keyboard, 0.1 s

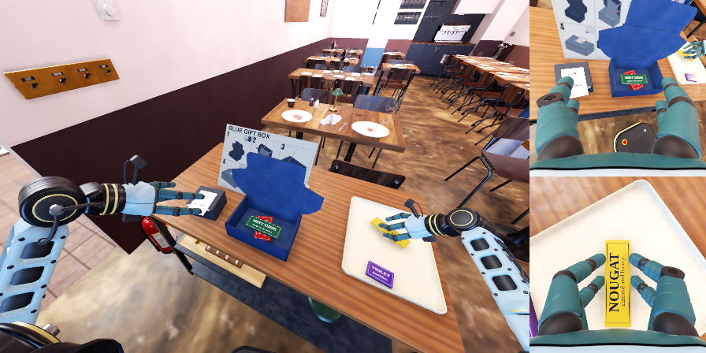R 464 578 371, -33 81 48, 83 0 56, 29, tips 19 -23 131, 19 22 131, -19 26 132, -19 -27 132. L -217 349 314, 55 60 58, 81 -22 -54, 112, tips 19 66 131, 19 -66 131, -19 -66 131, -19 66 131. Base. Camera 620, 0 66 75, 100 0 0

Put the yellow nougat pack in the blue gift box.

R> a12 r13 s5 q1 z2 ring 0 1 0
